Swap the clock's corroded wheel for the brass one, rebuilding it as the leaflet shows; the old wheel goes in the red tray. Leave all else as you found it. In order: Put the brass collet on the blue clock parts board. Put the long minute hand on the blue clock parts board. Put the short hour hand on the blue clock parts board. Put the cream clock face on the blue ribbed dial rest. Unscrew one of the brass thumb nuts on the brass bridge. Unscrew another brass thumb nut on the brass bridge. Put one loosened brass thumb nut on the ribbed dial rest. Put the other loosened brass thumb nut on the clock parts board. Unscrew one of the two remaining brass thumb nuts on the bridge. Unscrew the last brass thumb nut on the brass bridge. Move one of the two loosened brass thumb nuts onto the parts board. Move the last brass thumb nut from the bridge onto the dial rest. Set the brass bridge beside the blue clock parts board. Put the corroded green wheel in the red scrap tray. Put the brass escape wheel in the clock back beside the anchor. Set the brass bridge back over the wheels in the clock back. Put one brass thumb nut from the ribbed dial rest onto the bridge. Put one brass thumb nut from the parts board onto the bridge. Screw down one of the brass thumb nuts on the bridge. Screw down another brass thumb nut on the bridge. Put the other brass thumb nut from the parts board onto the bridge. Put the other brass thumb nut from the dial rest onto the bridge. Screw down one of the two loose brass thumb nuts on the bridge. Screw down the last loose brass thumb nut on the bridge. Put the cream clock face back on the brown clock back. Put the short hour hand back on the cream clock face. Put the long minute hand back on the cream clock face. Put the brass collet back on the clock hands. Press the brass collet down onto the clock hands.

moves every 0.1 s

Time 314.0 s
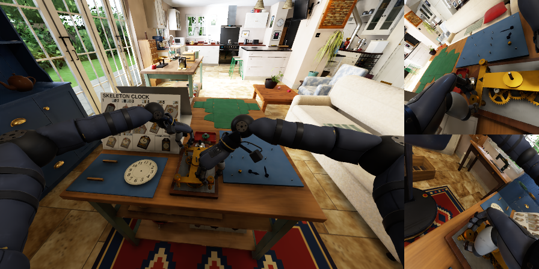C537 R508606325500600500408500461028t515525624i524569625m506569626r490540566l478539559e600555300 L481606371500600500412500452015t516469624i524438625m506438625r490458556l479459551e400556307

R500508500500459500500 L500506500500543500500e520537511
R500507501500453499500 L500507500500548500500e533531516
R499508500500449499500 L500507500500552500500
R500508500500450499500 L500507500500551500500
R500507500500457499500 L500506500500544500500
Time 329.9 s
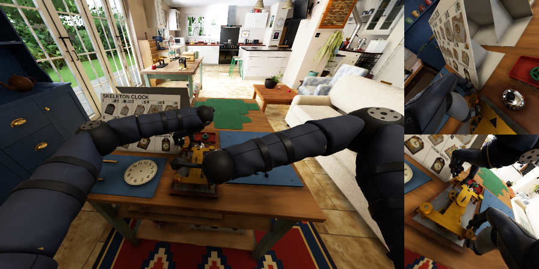C537 R508607325499600500518500598016t513531624i523562625m506561625r490542556l478541551e582542306 L481607371501600500591499458028t515475624i524431625m507432625r490460566l479461560e434556319

R498507500500509499500t506518494r500501499 L500506500e510494501
hold
L500507500499500500500
hold
hold
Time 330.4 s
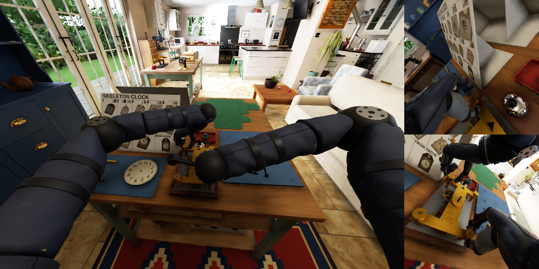C537 R508607325499600501526500597016t514531624i523562625m506561625r490543556l478542551e579542307 L481606371500600499594500465028t515475624i524431625m507432625r490460566l479461560e437554319

hold
hold
L499508500
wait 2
Rt506517495m500494498r500501500 Lt500499500m500501500
Rt503508498i499495499m500497499 Lt500495500i500504500m500505500
R498507501500499499500t500499500i500501500m500500499r500499500 L499507500501501500500e500494500
R499507501500497499500t500498500i500502500m500501500r500499500 L499507500501503500500t500495500i500504500m500505500
R499507500500493499500t500498500i500503500m500503500 L499507500500507500500t500496500i500504500m500501500
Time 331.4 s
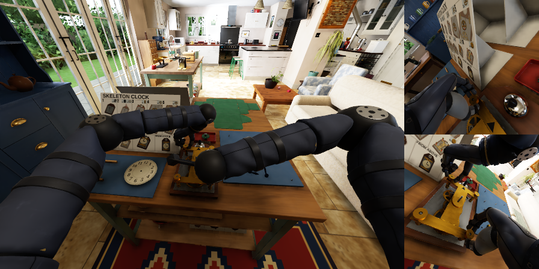C537 R508607325500600501524499597019t513529624i523564626m506563625r490542556l478542551e580541307 L481606371500600500593500464020t515471625i524435625m507436626r490460566l479461560e437553319

R499507500499484500500t501497500i500504500m500504500 L499507500500516500500t500501500i500504500m500499500
R500507500499474500500t501496500i500504500m500505500r500499502l500499501 L500507500500527500500t500495499i500501500m500503499
R501507500500460500500t501497500m500504500r500499504l501497503e539501484 L500507500500542500500t500488497i499503499m499507498r500499498l501499498
R501508499500448500500t501499500l500498505e546501478 L500508499500553500500t500481494i499506497m499509496r500500497
R501507500500449500500r500499506e541501478 L499507499500552500500i499507497m500509496r500500497l501500497
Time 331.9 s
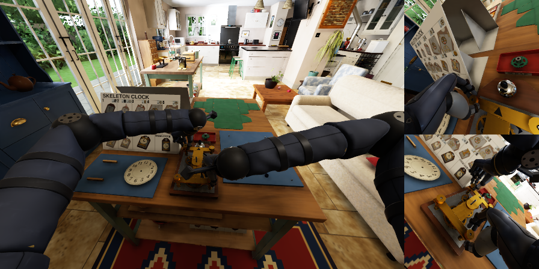C537 R507607325500600500466500594029t514525624i523568626m506569625r490541560l479539554e595542300 L481607371500600500556500417016t517470624i524438625m506438625r490460564l479460558e422550316

R501507500500455500500t501500500l500500502e530495481 L498507499500547500500t500481494i499508498m500510497r500500497l500500497
R500507500500459500500r500500504l501500502e519493486 L498507500500543499500t499482494m500510496r500500497
R500506501500462501500r500500502 L498507500500539499500r500500497l500500498
R500506502500465501500r500500502l501500502 L498507500500535499500r500500497l501499498
R500507501500467501500l500500502 L498507500500534499500e478502488
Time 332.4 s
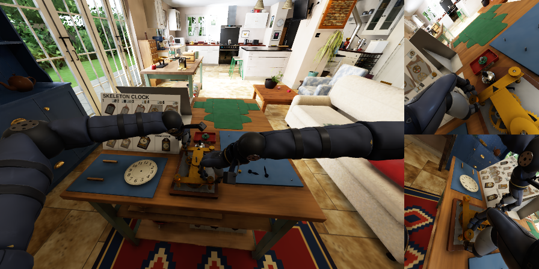C537 R508607325501600500414500551029t515525624i523568626m506569625r490540565l479539558e604541294 L481607371500600500489500401016t517469624i524438625m506438625r490460560l479460555e405552310

R500508501500466500500e499513504 L498507501500535500500r500499497l500499498
R500508500500464500500e496518507 L498507501500537500500
R499507500500463500500 L498507501500538499500
R499507500499462500500 L498507501500538499500r500499499l500499499
R499507500500461500500 L498507501501539499500
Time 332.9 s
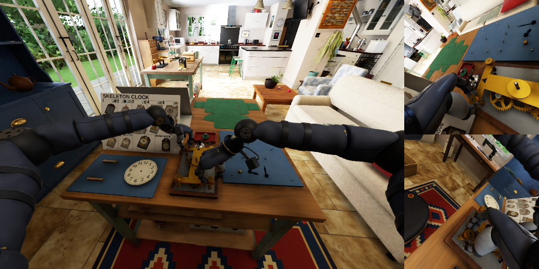C537 R508607325500600500402500482029t515525624i523568626m506569625r490540566l478539559e601551298 L481607370500600500425499433016t517469624i524438625m506438625r490459557l478459552e399555307

R500508500500461500500e476516515 L499507502501539499500e510528506
R500508501500460500500e471509515 L499507502500541500500t498482494r499499499l500500499e520538510
R499508501500454500500e462507517 L498507502500547500500e533533516
R499508501500449499500e455504519 L499508502499553500500e544514519
R499508500500450499500e456501515 L499508502500552499500
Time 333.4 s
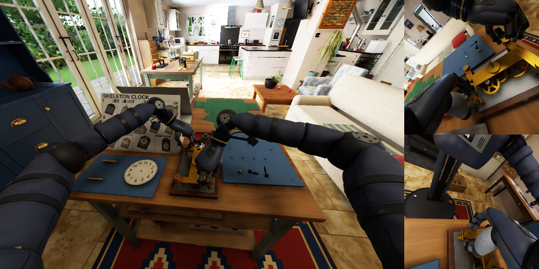C537 R508607325500600500445500416029t515525624i523568626m506569625r490540566l478539559e584557307 L480607371500600500400499509016t517469624i524438625m507438625r490458556l478458551e412568313

R499507501500456499500e461500511 L500507502500545499500
R500507501500473499500e476500506 L500507502500528500500
Re491498502 Le515494504
L501507501
hold
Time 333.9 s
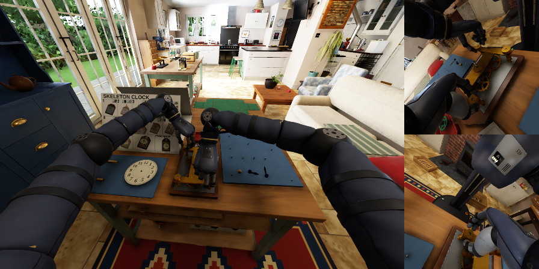C537 R507607325500600500484500401029t515525624i523568626m506569625r490540566l478539559e574557311 L480607371501600500413500550016t517469624i524438625m507437625r490458556l478458551e425566318

hold
hold
R501508500t500504500i500494500m500496500 Lt498491498i499504499m500505498
R501508500500501500500 L501507502500499500500t500499500i500500501m500501500
R501507500500503500500t500504500i500494499m500496500 L501507501500497500500t500501500i500498500m500499500
R500507501500507500500t500504500i500498499m500496500 L501507501500493500500t500502500i500498500m500498500
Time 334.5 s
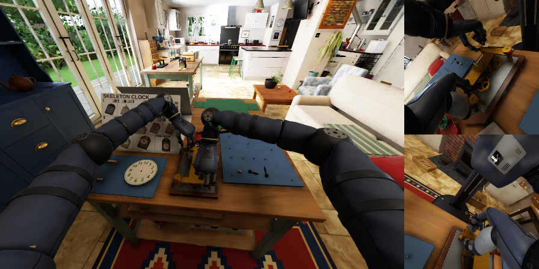C537 R508607325500600500483500402022t515528624i523564626m506566625r490540566l478539559e574557310 L480607371500600500413500549018t518470625i524437626m507436626r490458556l478458551e425566317

R500507501501515500500t500499500m500496500 L500508501500484500500t499503499i500497499m500496499
R500507500501526500500t500501500i500497500m500499500 L499508500500473500500t499504500i500496500m500495500r500501502l500501501
R500507500500538501500t501508498i499494499m500497499r500500498l501500498 L499507499500461500500t498504500i500496500r500502506l501503503
R500507500500547501500t502515496i499492498m500494497r500500497e541496485 L500507499500452500500t498502500r500501505l500501504
R501507500500549501500t502518495i498491497m500493497r500500497l501500497e542490482 L500507499500451499500l501501503
